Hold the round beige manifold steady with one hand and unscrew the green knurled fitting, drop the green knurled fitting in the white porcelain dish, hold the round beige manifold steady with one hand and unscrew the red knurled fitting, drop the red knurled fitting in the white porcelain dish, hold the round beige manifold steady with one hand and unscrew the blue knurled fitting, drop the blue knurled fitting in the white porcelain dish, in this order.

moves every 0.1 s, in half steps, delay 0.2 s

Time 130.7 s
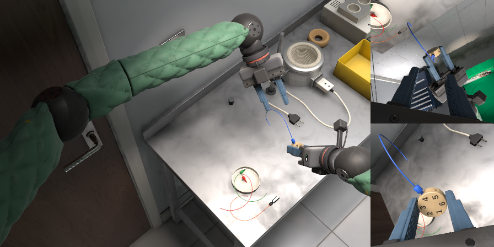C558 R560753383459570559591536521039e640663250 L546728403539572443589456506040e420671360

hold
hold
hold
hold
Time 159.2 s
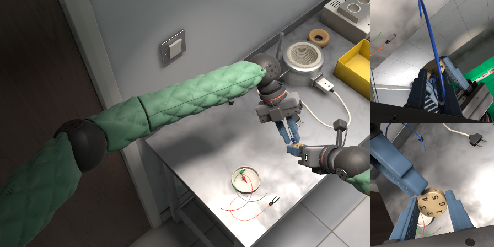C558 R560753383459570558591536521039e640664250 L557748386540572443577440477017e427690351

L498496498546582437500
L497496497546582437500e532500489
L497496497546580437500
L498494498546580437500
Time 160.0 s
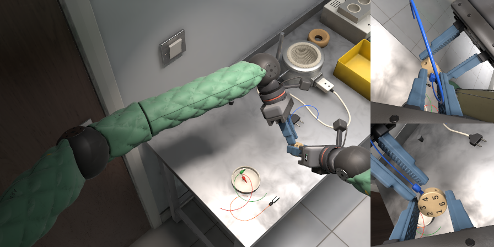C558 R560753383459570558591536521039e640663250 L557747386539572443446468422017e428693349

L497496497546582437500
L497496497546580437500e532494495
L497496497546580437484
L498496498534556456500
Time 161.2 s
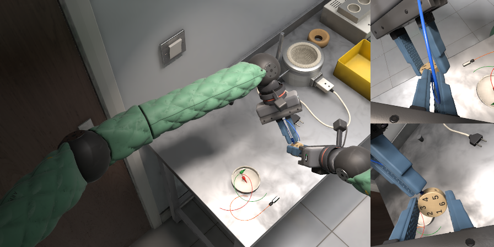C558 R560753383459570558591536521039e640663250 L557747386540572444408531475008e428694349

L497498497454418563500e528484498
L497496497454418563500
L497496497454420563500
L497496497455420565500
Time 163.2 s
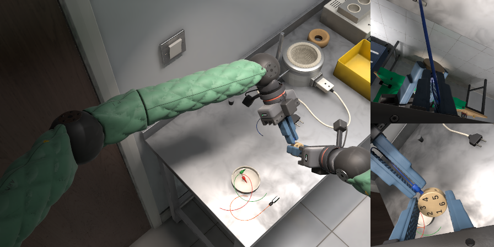C558 R560753383459570559591536521039e640664250 L557747386540572443555531578008e426682355

L499496496451414568500e539430512
L498494498462434553515e542438507
L497496497482466528509
L497496497
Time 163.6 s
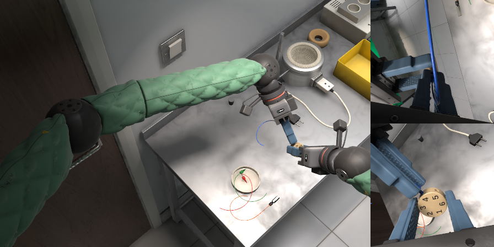C558 R560753383459570559591536520039e640664250 L557747386540572443482567572008e427671358

R497498497 L497498497500500500500
L496496499511518485500
L498496498529552461500
L497496497543576442500
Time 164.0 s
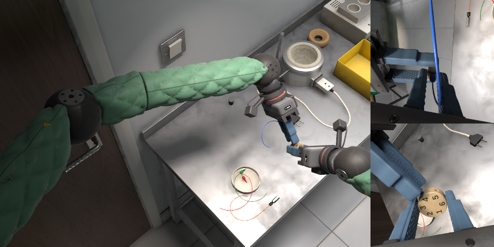C558 R560753383459570559591535521039e640664250 L557747386540572443473568568017e427671359

R497496497 L497498495547584435500e527558474
L497496497549586432500e526586460
L495498497546582437500e534578458
L495500497546580437500
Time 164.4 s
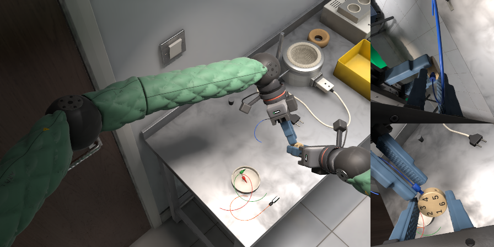C558 R560753383459570559591535521039e640664250 L557747386539572443540542582017e426681355

L497498497546582437500
L497498497546582437500
L500496498546582437500e536502488
L498494498547582435500
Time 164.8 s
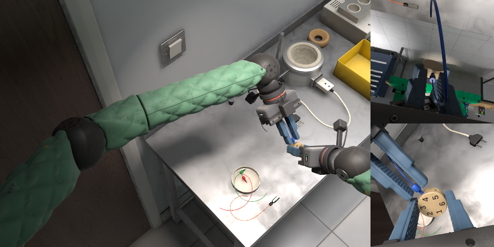C558 R560753383459570559591535521039e640663250 L557747386539572443587490548017e427689352

L497494497545582435500
L497496497545584435500
R495496497 L499496496546580437500e534498489
L497498497546580437500
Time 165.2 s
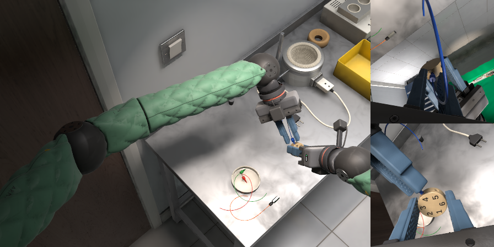C558 R560753383459570559591535521039e640664250 L557747386540572443580443483017e427691350

L498496498548582437500
L497496497548582437500
L497494497546582437500e531498491
L497496497546582437500
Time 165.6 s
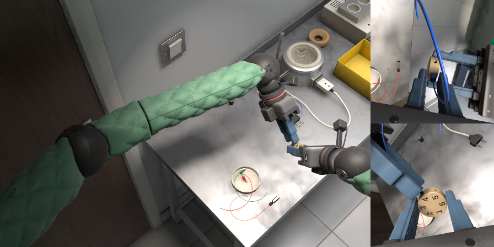C558 R560753383459570559591535521039e640663250 L557747386540572443523432430017e428692349

L498496498546580437500
L497496497546580437500e531496491
L497498497546580437500
L498496498547582435500
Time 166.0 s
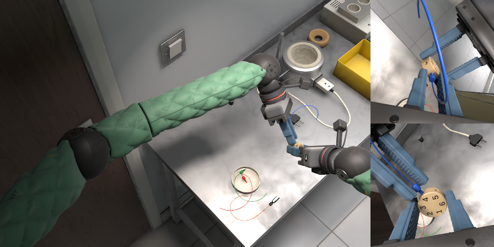C558 R560753383459570559591535521039e640664250 L557747386540572443452464420017e428694349

L497496497546580437500
L497496497548582437500e532492495
L497496497546580437500
L496496499546582437500
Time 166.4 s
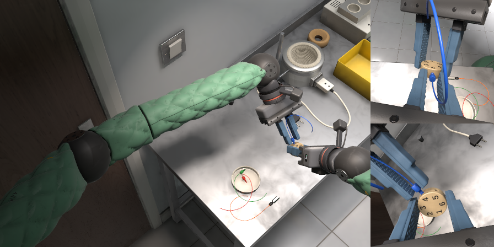C558 R560753383459570559591535521039e640664250 L557747386540572443410518460017e428695348

L498496498546580437500
L498494498543574442484
L497496497525544466500
L497496497510516488500
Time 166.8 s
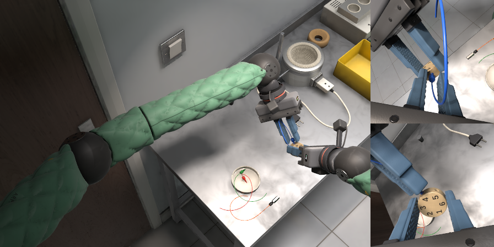C558 R560753383459570559591535521039e640664250 L557747386540572443425561525017e429696347

hold
hold
hold
L498498498481466525500e529484500
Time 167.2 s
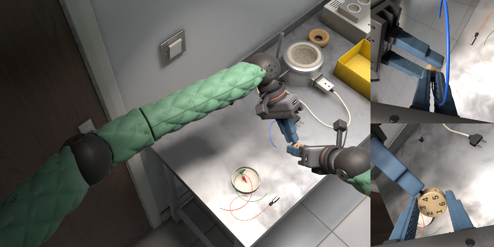C558 R560753383459570559591535521039e640664250 L557747386539572443436566539008e429696347

L497496497464434551500
L498496498454420563500
L497496497454420563500
L497496497454420563500e528484498
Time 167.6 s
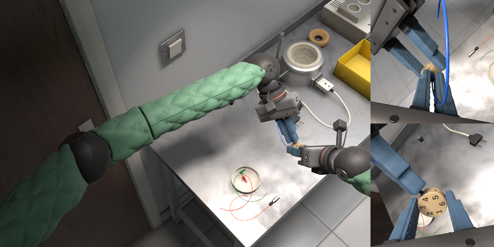C558 R560753383459570559591535521039e640664250 L557747386540572443412547498008e428695348

L497496497456420563500
L497496497455418565500
L497496497454420563500e530484498
L497496497454420563500
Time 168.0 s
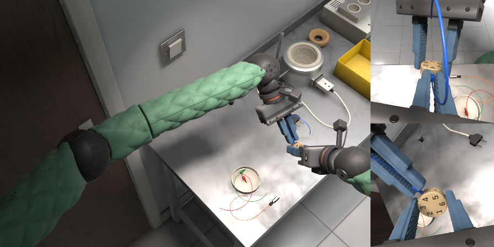C558 R560753383459570559591536521039e640664250 L557747386540572443421495439008e428694349

L498496498453418565500
L497498497454418563500
L497496497456420563500e528484498
L497496497454418563500
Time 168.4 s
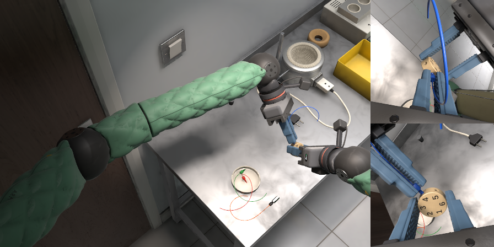C558 R560753383459570559591536521039e640664250 L557747386540572443479447418007e427693349

L498496498453418565500
L497498497452418563500e532484497
L497496497452418563500
L497496497454418563500
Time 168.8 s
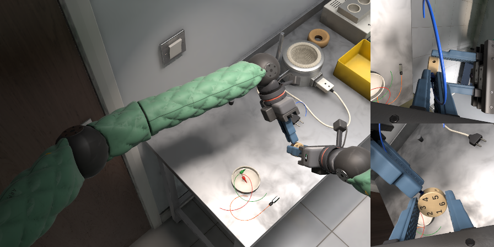C558 R560753383459570559591536521039e640664250 L557747386540572443551431448007e427691350

L497496497454420563500
L497496497454420563500e530484498
L497496497454420563500e529474502
L497496497456420561500
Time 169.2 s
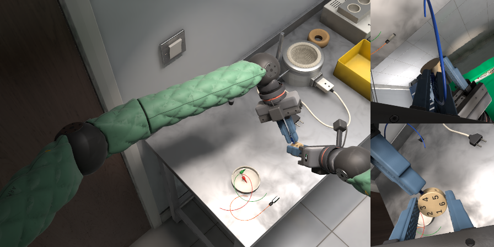C558 R560753383459570559591535521039e640664250 L557747386539572443591459511007e427690351

L498496498454418563500e529478500
L497498497454418563500
L498496498454420563500
L497496497454420563500e534484497
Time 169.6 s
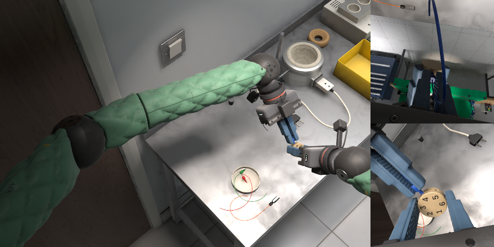C558 R560753383459570559591536521039e640664250 L557747386540572443573512567007e426686353

L495494497455418565500
L496492499455418565500e530458508
L496492499453416565500e534428517
L496492501464434551500e538428514
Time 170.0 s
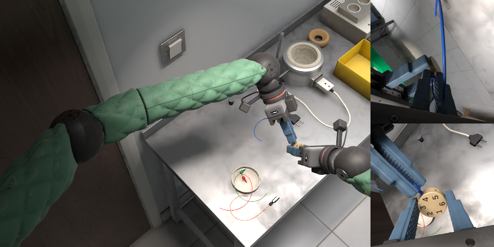C558 R560753383459570559591535521039e640664250 L557747386539572443510558581007e426681355

L496492501481466527500e536466498
L496496499495490507500e533498491
hold
hold
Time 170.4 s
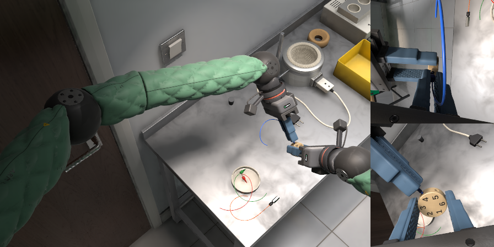C558 R560753383459570559591535521039e640663250 L557746387540572443472568567007e427670359

hold
L496492499
L493488504
L488480509
L483474514
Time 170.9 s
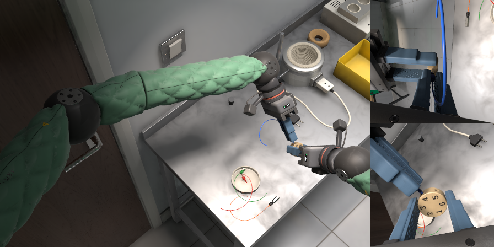C558 R560753383459570559591535521039e640663250 L557746387540572443472568567007e426670359

L478470521505508495500
L472470522510520490500
L467480517521538481500
L465492509529556471500
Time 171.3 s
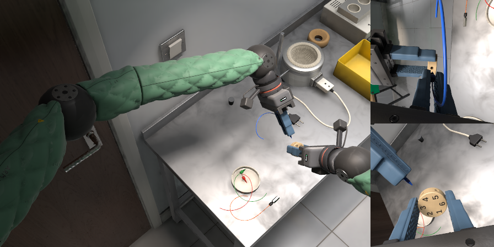C558 R560753383459570559591535521039e640664250 L553741391539573443476567570007e424667360

L465508501533570462500e527512490
L467518497536582458500
L468520495536586458500
L468522495534586460500
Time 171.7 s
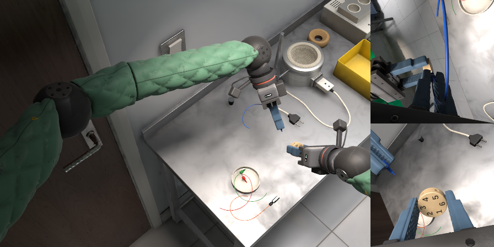C558 R560753383459570559591535521039e640663250 L547741394532576443524552582007e422668361

L468522495532588458500e532512489
L470522492530590459500
L472520494526592460500
L474522493525592462500e540514485
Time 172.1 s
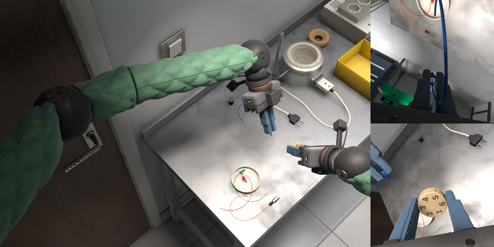C558 R560753383459570559591535521039e640664250 L541747393521581445581517556007e422670360

L476524493521594463500e539510483
L476522493519594465500e538508486
L476522493517596466500e536512486
L478522492515598466500e534510485
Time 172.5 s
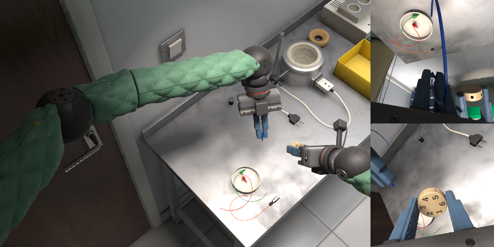C558 R560753383459570559591535521039e640664250 L536752392508586449599487494007e423671359

L480522492513598466500e536512486
L480522494511598467500e534512489
L482522494510600469500e534508489
L482524494508600472500e532508489
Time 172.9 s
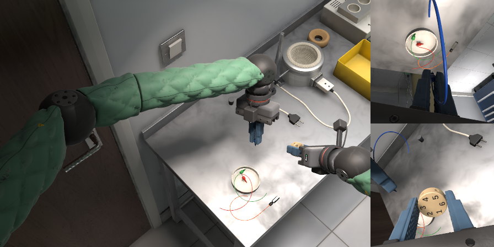C558 R560753383459570559591535521039e640663250 L532757391497590456566469431007e424672359

L486522493507598474500e532508489
L486522493505598474500e527510490
L488520492504592479500e525508491
L489518494503580483500e523508491
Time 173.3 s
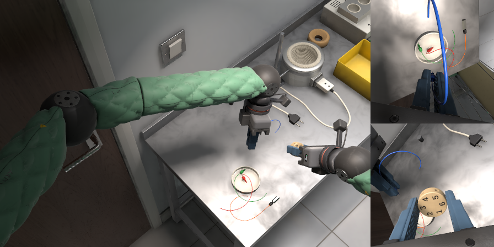C558 R560753383459570559591535521039e640663250 L529763391487593467497466406007e424672359

L493512495501558487500e523508491
L495504497500534492500
L496500499501516496500
hold
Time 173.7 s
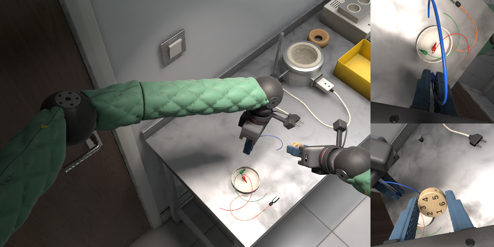C558 R560753383459570559591535521039e640664250 L527767390483595475449470420007e424672359

hold
hold
L497500495503500497500
L496508489507500494500
L492520481509500494500
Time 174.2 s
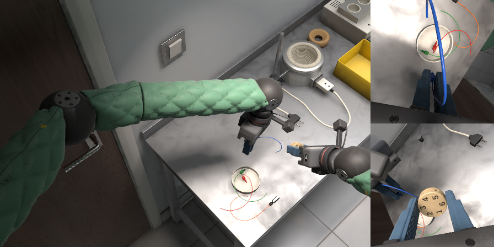C558 R560753383459570559591535521039e640664250 L527767390483596476445471422007e423672359

L488532474511500494500
L487544466510500492500
L488550462509500492500e494530491
L488552462507500494500
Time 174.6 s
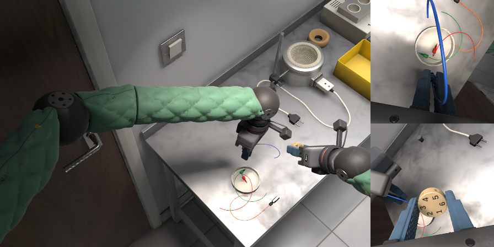C558 R560753383459570559591535521039e640664250 L526773386488598483443479420007e417675360

L490550463505500497500
L490544471503500497500
L492536481
L494526491
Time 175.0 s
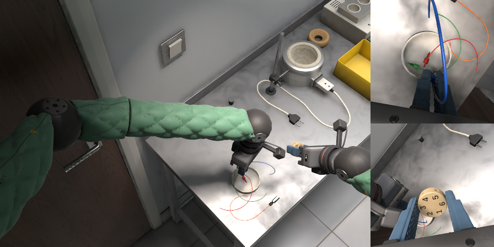C558 R560753383459570559591535521039e640664250 L524784379491599487443485420007e414680359

L497518495502500500500
L498508498
L497504497500500500517
L498500498500500500500
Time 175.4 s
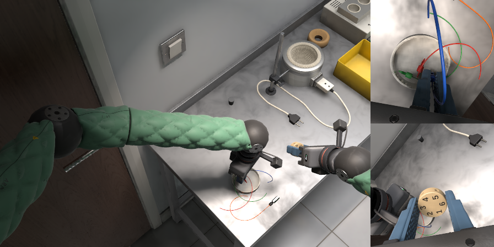C558 R560753383459570559591535521039e640664250 L523790377492599488442486419007e414683357

hold
hold
L499496496500500500506
L500490498
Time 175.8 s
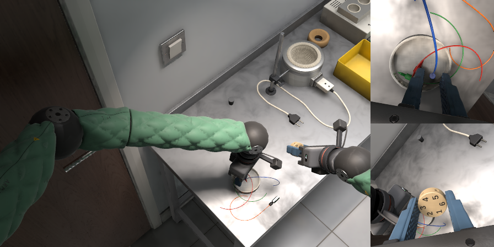C558 R560753383459570559591535521039e640664250 L523791377492599488442486419024e414683357

L498480500500500500530
L497460503497500503500e517484503
L493442506491500506500e520476506
L491426508488500509500e522472506
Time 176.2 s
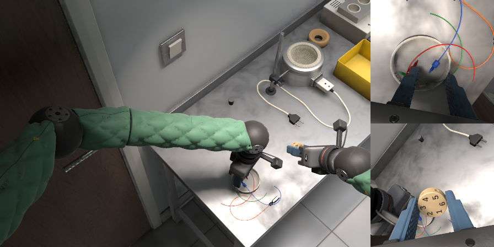C558 R560753383459570559591535521039e640664250 L523788377491599488443485419060e414681358

L490422508484500510500e521476504
L491434508486500509500e527482500
L492460502491500506500e526494498
L496478499495500503500
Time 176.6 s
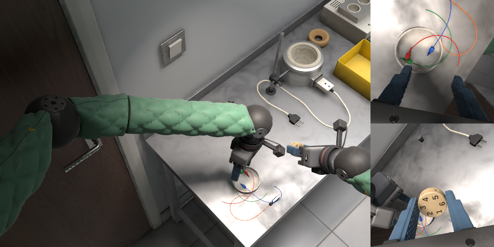C558 R560753383459570559591535521039e640664250 L522774380486597479444474421060e415674360

hold
hold
L498498498
hold
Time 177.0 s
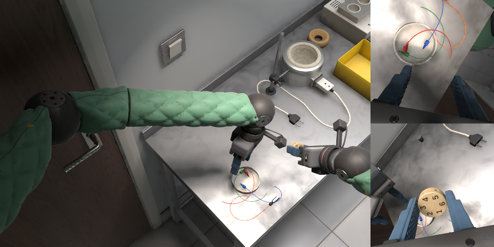C558 R560753383459570559591535521039e640664250 L521771380483595475445470422060e415674361

hold
hold
L498498498
hold
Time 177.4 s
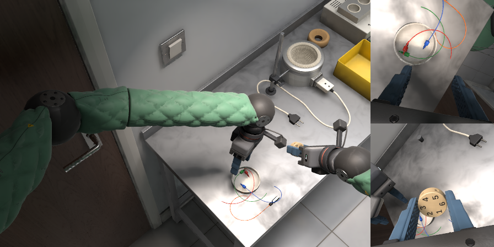C558 R560753383459570559591535521039e640664250 L521771380483595475445470422060e415674361

hold
hold
L504490507502508500510
L509484521504516499500
L519470543505532497500
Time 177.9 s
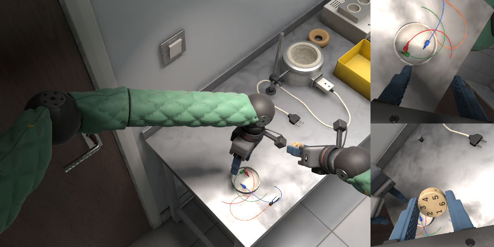C558 R560753383459570559591535521039e640664250 L522771381483596476443471423060e416673361

R495498497498502500500 L523460561505546497500
R490498500493508506500 L529444580507558494500e574464490
R478500505488516511500 L527436588507564492500e570458491
R457504511476534520500 L522424593508564490500e560456495
